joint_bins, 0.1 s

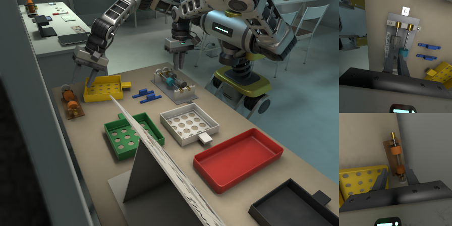R joints 110 13 -124 61 -82 53 -40, 667 -117 99, 51 -1 -86, 86 -2 51, 46. L joints 129 4 -109 112 -57 65 0, 287 -40 111, 0 1 -100, 100 -6 0, 13. Torso joints 318. Base. Camera 783 666 520, -44 -67 -61, -85 53 3

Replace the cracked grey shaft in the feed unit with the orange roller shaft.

127 127 128 125 129 128 126 106 127 128 128 128 128 127 130 30 128 128 128 128
